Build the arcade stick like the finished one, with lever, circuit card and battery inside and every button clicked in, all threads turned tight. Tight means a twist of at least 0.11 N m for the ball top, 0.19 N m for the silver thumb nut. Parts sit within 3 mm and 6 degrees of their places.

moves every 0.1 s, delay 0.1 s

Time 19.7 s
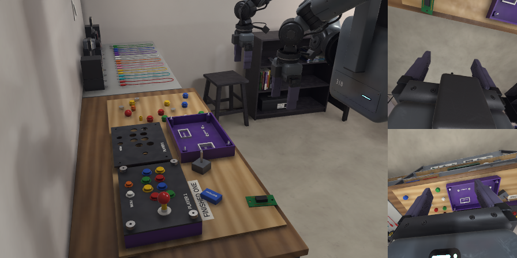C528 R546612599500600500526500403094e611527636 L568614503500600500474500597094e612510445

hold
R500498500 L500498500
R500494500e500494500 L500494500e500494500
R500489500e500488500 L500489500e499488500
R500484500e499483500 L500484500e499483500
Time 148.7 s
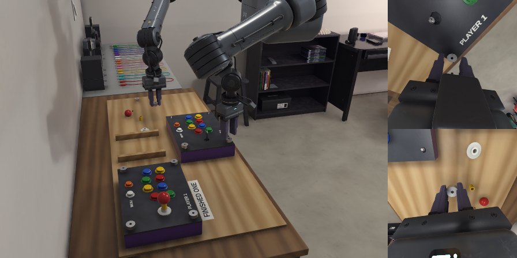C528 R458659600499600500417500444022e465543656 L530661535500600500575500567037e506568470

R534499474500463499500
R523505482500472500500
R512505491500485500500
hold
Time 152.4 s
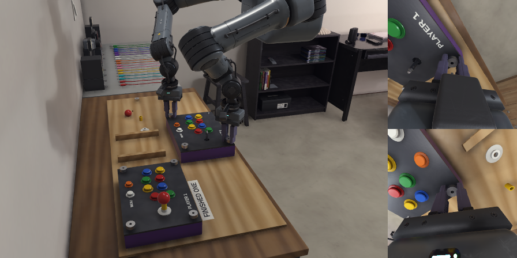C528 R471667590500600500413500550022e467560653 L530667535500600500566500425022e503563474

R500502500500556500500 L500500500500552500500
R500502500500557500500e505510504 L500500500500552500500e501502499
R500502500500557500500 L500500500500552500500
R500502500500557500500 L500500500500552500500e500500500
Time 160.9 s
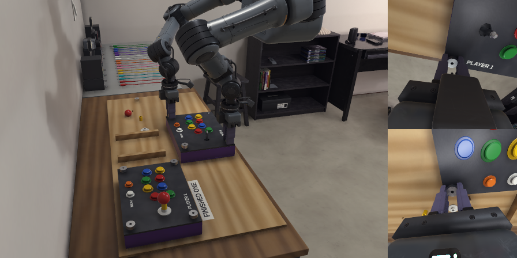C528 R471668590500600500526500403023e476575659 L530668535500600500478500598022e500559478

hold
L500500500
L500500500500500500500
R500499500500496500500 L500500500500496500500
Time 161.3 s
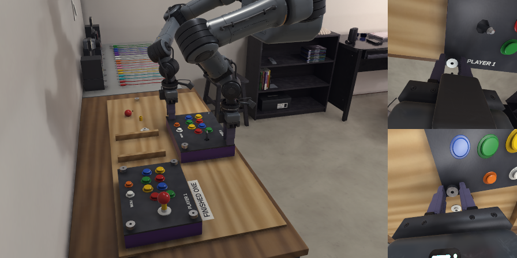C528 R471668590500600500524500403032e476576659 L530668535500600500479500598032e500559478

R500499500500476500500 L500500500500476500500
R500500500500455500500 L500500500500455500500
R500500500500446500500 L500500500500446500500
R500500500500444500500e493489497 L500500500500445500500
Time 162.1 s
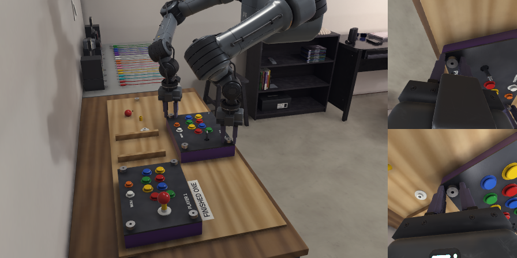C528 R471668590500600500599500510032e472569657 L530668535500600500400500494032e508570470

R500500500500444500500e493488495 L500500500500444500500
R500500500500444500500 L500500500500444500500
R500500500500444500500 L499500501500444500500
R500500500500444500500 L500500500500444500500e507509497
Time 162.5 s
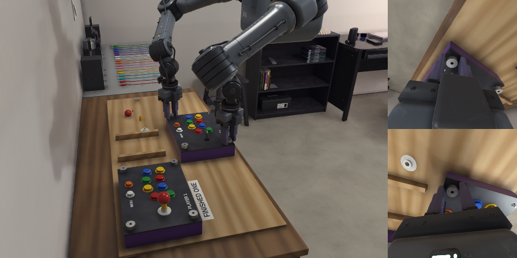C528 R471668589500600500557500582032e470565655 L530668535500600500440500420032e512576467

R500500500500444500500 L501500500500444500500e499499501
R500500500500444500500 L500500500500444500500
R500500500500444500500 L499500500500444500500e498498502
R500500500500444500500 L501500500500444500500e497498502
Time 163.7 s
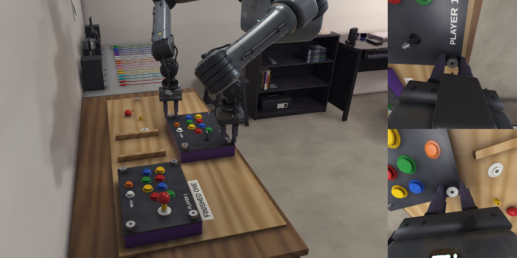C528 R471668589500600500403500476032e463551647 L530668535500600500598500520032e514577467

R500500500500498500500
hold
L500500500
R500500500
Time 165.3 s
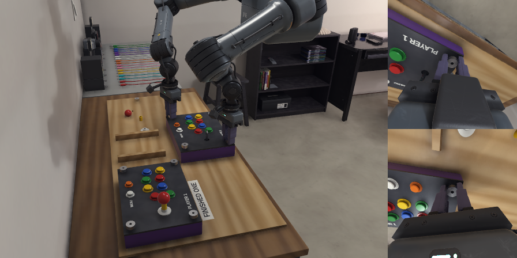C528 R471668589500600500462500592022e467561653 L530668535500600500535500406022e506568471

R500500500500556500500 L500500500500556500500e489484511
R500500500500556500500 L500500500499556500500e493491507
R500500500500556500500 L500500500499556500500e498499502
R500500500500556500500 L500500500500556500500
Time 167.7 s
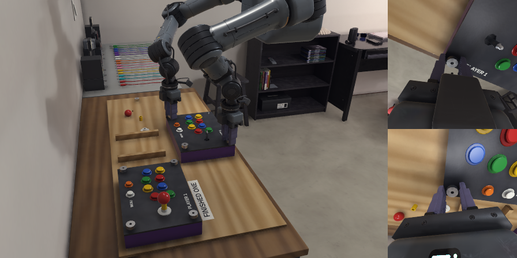C528 R471668589500600500573500432032e474572658 L530668535500600500430500571032e503564474

R500500500500444500500e494490496 L500500500500444500500
R500500500500444500500 L500500500500444500500
R499500500500444500500 L500500500500444500500
R500500500500445500500e494490495 L500500500500445500500
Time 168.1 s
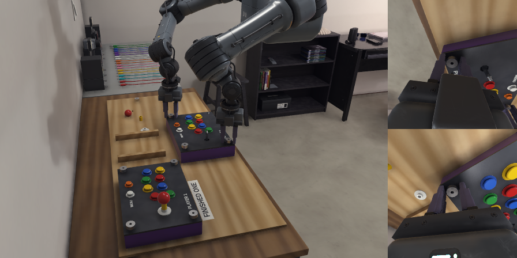C528 R471668590500600500599500511032e471568656 L530668535500600500400500493032e508570469

R500500500500445500500 L500500500500445500500
R500500500500444500500 L500500500500444500500
R500500500500443500500 L500501500500443500500
R500500500500444500500e493488494 L500500500500444500500e504504499
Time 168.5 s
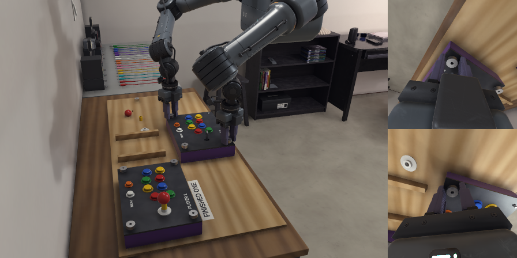C528 R471668590500600500557500582032e469564654 L530668535500600500440500420032e513576466

R500499500500444500500 L500500500500444500500e498499502
R499499500500444500500 L499500500500444500500
R500500500500444500500 L500500500500444500500e499500501
R501500500500444500500 L501500500500444500500e499499502
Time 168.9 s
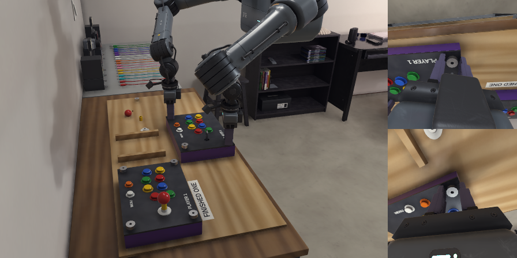C528 R471668589500600500475500597032e466558651 L530668535500600500521500402032e513576467

R500500500500444500500 L500500500500445500500e498497502
R500500500500444500500 L501500500500444500500e499499501
R500500500500445500500 L499500500500444500500e502503499
R500500500500445500500 L500500500500444500500e499499500
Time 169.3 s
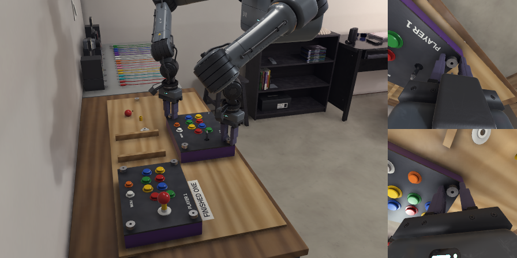C528 R471668589500600500411500545032e464553648 L530668535500600500587500451032e513576467

R500500500500444500500e498494498 L500500500500444500500
R500500500500448500483e500501501 L500500501500448500483e497497501
R501500501500468499500 L501500500500468500500e494494502
R499500500500489500500 L499499500500489500500
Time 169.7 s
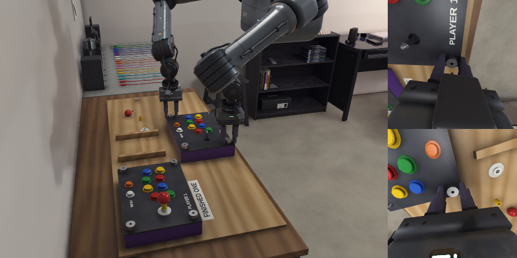C528 R472668590500600500403500477032e463552647 L530668535500600500598500519032e512575467

R499500500 L500500500
R501500500500500500500
hold
R500500500500504500500 L500500500500504500500
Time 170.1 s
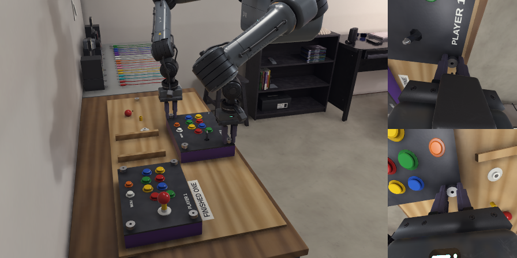C528 R471668590500600500403500476022e463552647 L530668535500600500598500520022e512575467

R500500500500522500492 L500500500500525500492
R500500500500542500500 L500500500500547500500e490488505
R500500500500551500500 L500500500500556500500
R500500500500553500500 L500500500500558500500
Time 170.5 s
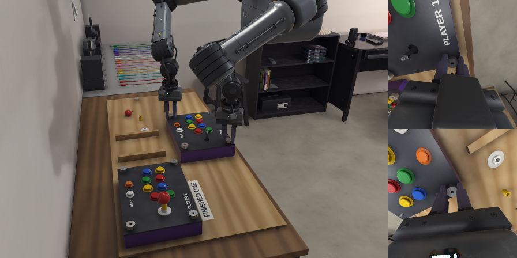C528 R471668590500600500404500528022e465555649 L530668535500600500593500463022e508571469

R500500500500553500500 L500500500500558500500e489486509
R500500500500553500500 L500500500500558500500
R500500500500553500500 L500500500500558500500
R500500500500553500500 L500501500500558500500e496495505
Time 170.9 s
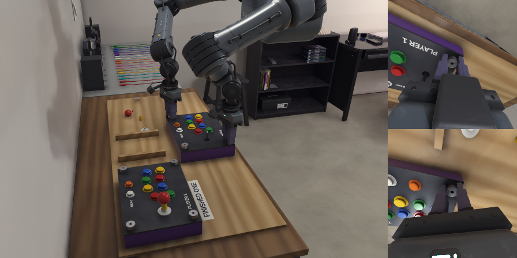C528 R471668590500600500455500589022e467561653 L530668535500600500529500404022e504565473

R500500500500553500500 L500501500500558500500
R500500500500553500500e504508504 L500501500500558500500e500501500
R500500500500552500500 L500501500500558501500
R500500500500553500500 L500501500500558501500e502503499
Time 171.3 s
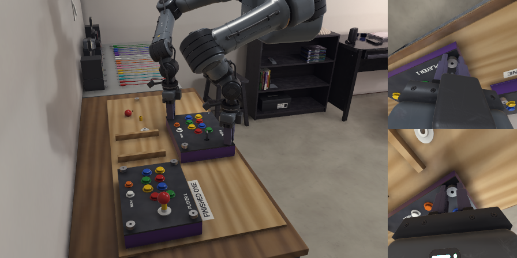C528 R471668589500600500533500594022e470565655 L530668535500600500445500417022e503564474

R500500500500553500500 L500501500500558500500e501501500
R500500500500553500500 L500501500500558500500e502502499
R500500500500553500500 L500501500500558500500e500500501
R500500500500552500500 L500501500500556500500e502503499
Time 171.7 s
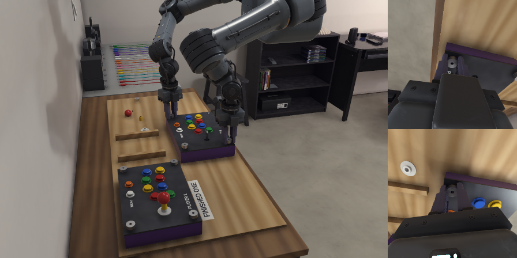C528 R471668589500600500591500541022e472569657 L530668535500600500400500490022e503564474

R500500500500546500500 L500501500500550501500e501501500
R500500500500539500500 L500501500500544501500
R500500500500537500500 L500501500499541500500e500502501
R500500500500537500500 L500500500499541500500e502504498
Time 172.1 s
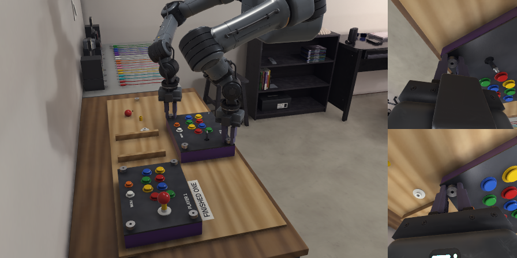C528 R471668589500600500598500480023e474572658 L530668535500600500417500556024e503564474

R500500500500537500500 L500500500500541500500
R500500500500535500500 L500500500500538500500
R500500500500522500500 L500500500500524500500
hold
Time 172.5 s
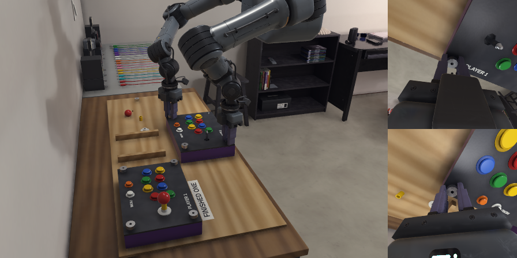C528 R471668589500600500579500439023e475575658 L530668535500600500454500589023e502562476

R500500500500501500500
L500500500
R500500500500500500510 L500500500500499500510
R500500500500500500508 L500500500500499500509
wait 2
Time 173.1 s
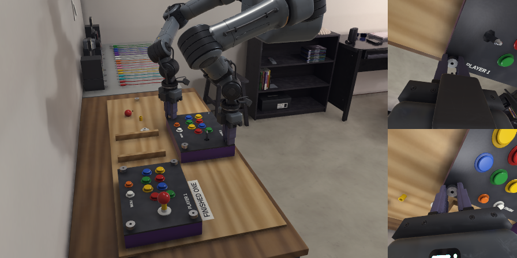C528 R471668589500600500578500438030e475575658 L530668535500600500455500589032e502562476

R500498500 L500498500500500500500
R500484501e492484501 L498489500
R496472506500497500500e486468504 L496480499500497500500
R484478523500483500500e493465517 L494482499500482500500
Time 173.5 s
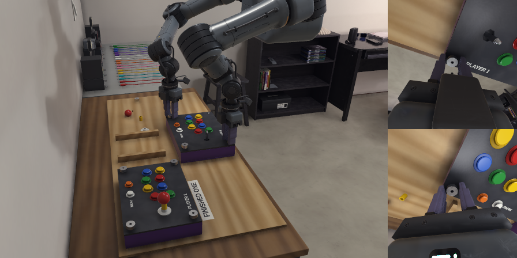C528 R471663590500600500579500438031e472568659 L530665535500600500455500589032e501559475

R475492540500468499500e505473530 L494489499500466500500
R469503551500460499500e513481534 L492493499500458500500
R466508554500458500505e515485532 L490494497500456500505
R465510554500456501500e514486527 L489494497500455500500
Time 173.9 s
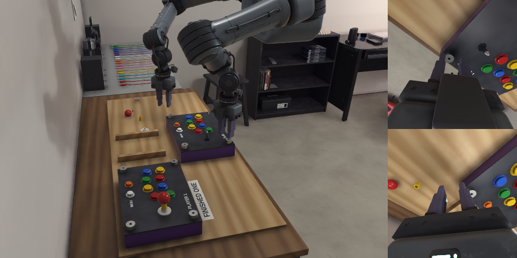C528 R458661611501600500600499490031e476558673 L525660534500600500412500548032e503559471

R465510554500456500500 L488495497500455500500
R464509555500456500500 L487495497500456500500
R465510555500456500500 L487495496500456500500
R465510555500456501500 L486495497500455500500
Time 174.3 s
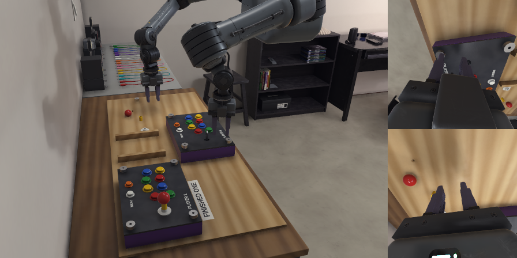C528 R444665632501600500588499547036e481554680 L521658533500600500400500490037e505559466

R465510554500456501500e499494501 L485496496500455500500
R465510555500456500500e495495495 L486496497500456500500
R465509552500457501500 L487497496500456500500
R472507543500465501500 L489498497500455500500e499492498
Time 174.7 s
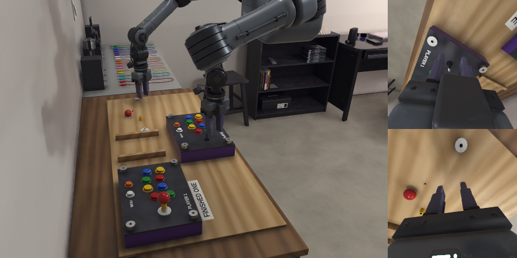C528 R428670657501600500540500591036e479552679 L514656531500600500429500429037e508560463

R480505531500474501500 L490498498500455500500e496489500
R489502516500486501500 L490498498500455501500e500497498
L493500498500455500500e504505496
R500501500501499500500 L493501497500456500500e502501498
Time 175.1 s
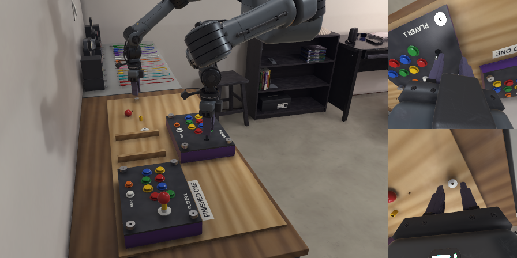C528 R421671668500600499509501600036e478553676 L510655530500600500491500400037e508558462

L491501497500456500500e498493500
L489502497500456500500e499496499
L488503498500456500500e503505497
L488504497500455500500e505508496
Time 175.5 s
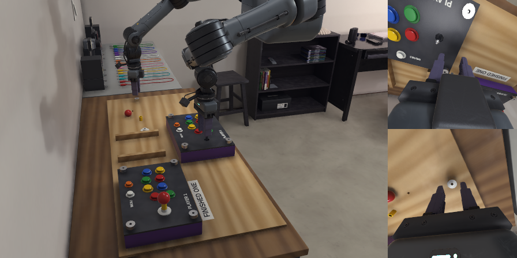C528 R421672668500600500509500600036e477553676 L505656529500600500562500422037e508558461

L487504496500455500500e504506497
L486505496500456500500
L487505497500456500500
L488504497500455500500e499498500
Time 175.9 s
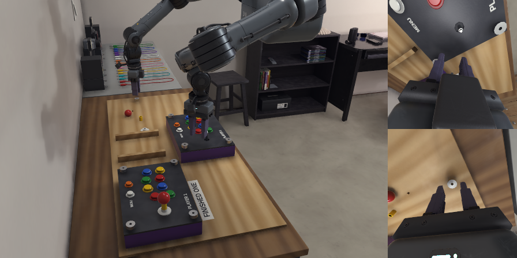C528 R421672668500600500509500600036e477553676 L500658527500600500596500471037e510562460

L488504497500455500500e498496500
L487504497500455500500e501504501
L489505498500455500500e504509499
L489504497500456500500e505510499
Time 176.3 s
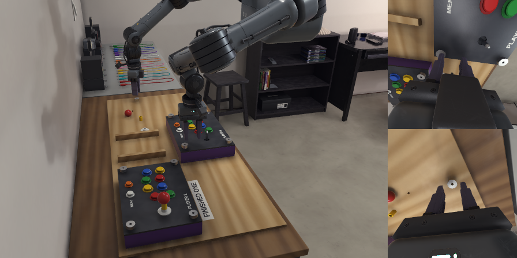C528 R421672668500600500509500600036e477553676 L495660526501600500592500539037e510563461

L488504496500455500500e505509498
L489504497500455501500e499501502
L490504498500459501500e497497502
R500499500 L493502499500475500500
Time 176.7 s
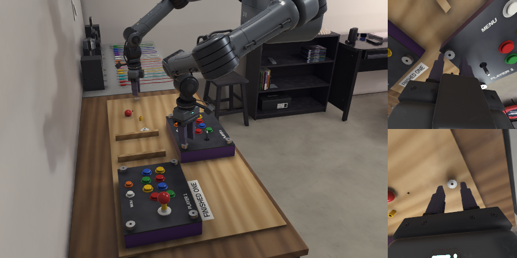C528 R421672668500600500509500600036e477553676 L490662525500600500547500588037e511564461

hold
L500500500500499500500
hold
hold
hold
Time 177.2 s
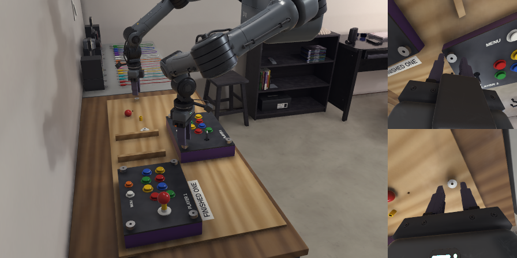C528 R421672668500600500509500600036e477553676 L488662524500600500534500594037e510564461

hold
R500511500500493500500
R500522500500487500500
R501523499500491500500
R500518500500497500482
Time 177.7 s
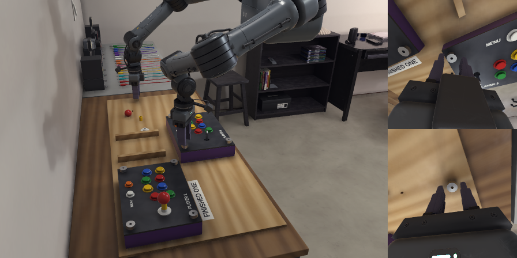C528 R421679668500600500497500600036e476558672 L489662524500600500534500594037e511564461

R500511501
hold
hold
hold
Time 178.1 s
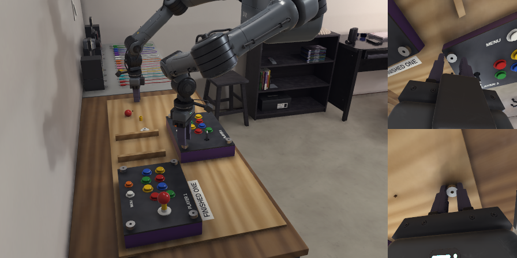C528 R421682668500600500496500600023e476560671 L488662524500600500534500594037e510564461

hold
R501498499500498500495
R508489494500491500500
R518480487500481500500
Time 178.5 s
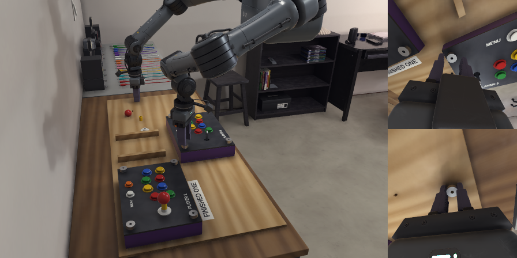C528 R422680667500600500490500600023e476557673 L488662524500600500534500594037e511564461

R531480478500470500500e513479526
R542486469500461499500e516484524
R547489465499457499500e516490521
R546489464499456499500e513493516
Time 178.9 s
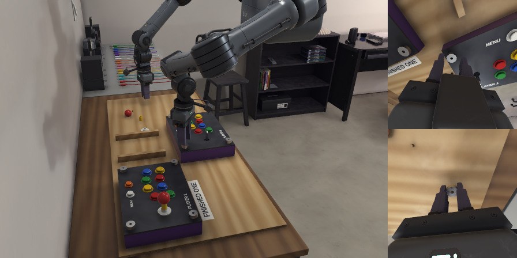C528 R442672653500600500433500574023e483550684 L489662524500600500534500594037e511564461

R546490466500455499500e512498513
R546490466500455500500
R547490466500455500500
R547490465500455499500
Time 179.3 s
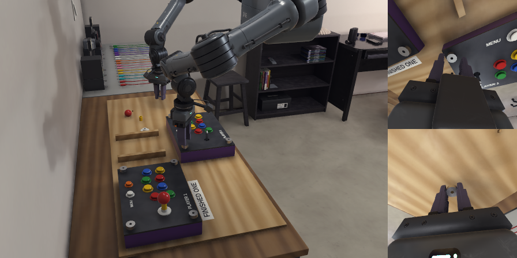C528 R460668639499600500402499522023e487548688 L489662524500600500534500594037e511564461

R546490465500455499500
R546490466500455499500e495506494
R546490466500455499500e491508490
R546490465500455499500e483507481
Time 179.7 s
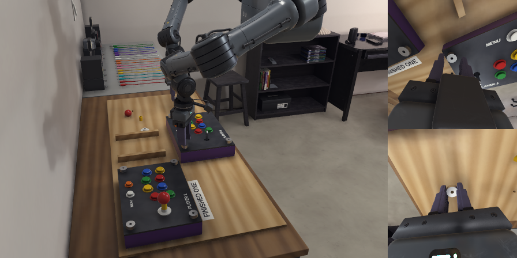C528 R480663624500600500411500454023e484550685 L489662524500600500534500594037e510564461

R546490465500456500500e477506474
R546490466500456500500e473507464
R546490466500457499500
R544492467500460499500
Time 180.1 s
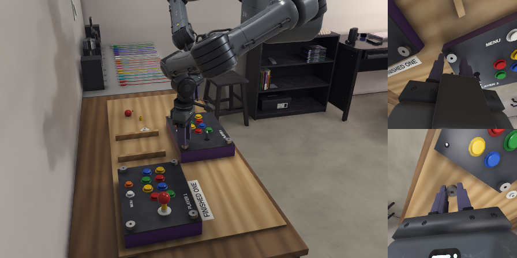C528 R501658609500600500460500408023e473554669 L488662524500600500534500594037e510564461

R535499474500467500500
R523506484500476500500
R512506492500487499500
hold
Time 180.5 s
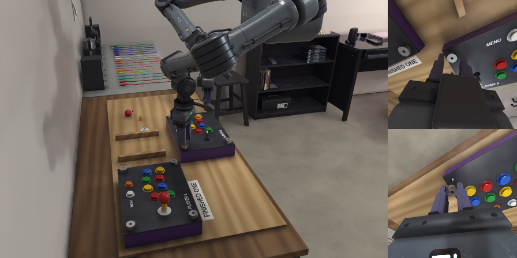C528 R512659601500600500497500400023e467560653 L489662524500600500534500594037e510564461

hold
hold
hold
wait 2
R500507500
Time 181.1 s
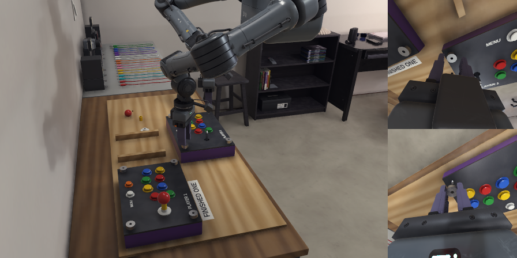C528 R512659601501600500497500400023e467560653 L489662524500600500534500594037e511564461

R501514500
R502515499
R501513499
R500510500
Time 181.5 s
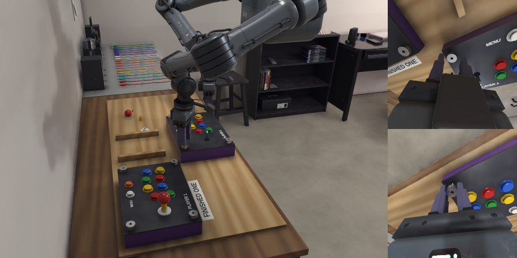C528 R513665600501600500497500400023e468564653 L489662524500600500534500594037e511564461

R500506500
R500503500
hold
hold
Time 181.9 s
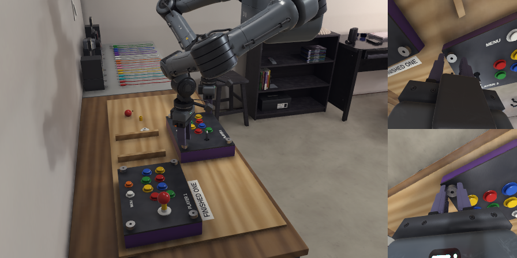C528 R512667600500600500497500400023e469565653 L488662524500600500534500594037e511564461

hold
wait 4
R501500500 L501505499500510500500
R501501500 L502510499500519500500
L502512499501522500500
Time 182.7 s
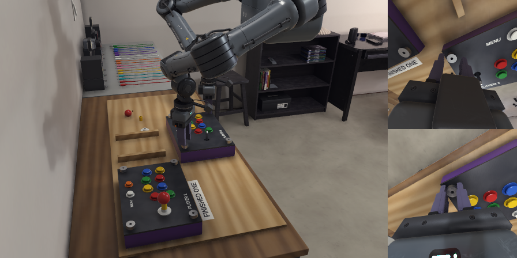C528 R512667600500600500497500400022e469565653 L489664524500600500547500588037e511564461

R501501500 L500511500501521500479
R501501500500500500500 L500507500500513500500
hold
hold
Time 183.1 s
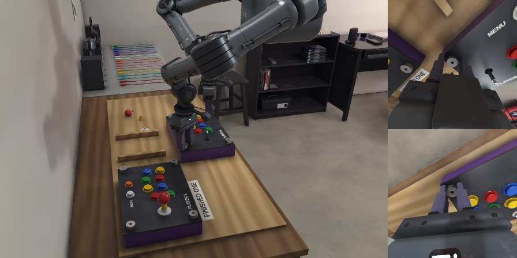C528 R512668600500600500497500400023e469565653 L489667524500600500564500577037e510565462

hold
hold
R501500500500504500500 L500500500500503500500
R501500500500525500500 L500500500500521500500e495492502
